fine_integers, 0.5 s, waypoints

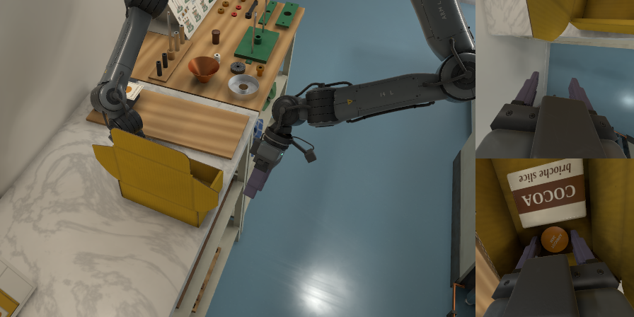R 491 -117 22, -5 24 -97, 98 19 0, 62. L 449 203 190, 58 -2 -81, -80 -17 -57, 62. Base. Camera 1053 523 1078, -56 -35 -75, -57 82 5
49146,-11723,2213,-18743,-22708,-2316,6244,44895,20334,19004,-20356,17321,-6713,6212,0,0,0

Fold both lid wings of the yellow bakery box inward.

49042,-13368,12928,-18658,-22848,-2516,6240,45278,20104,19031,-20568,17588,-6592,6212,-6,8,3
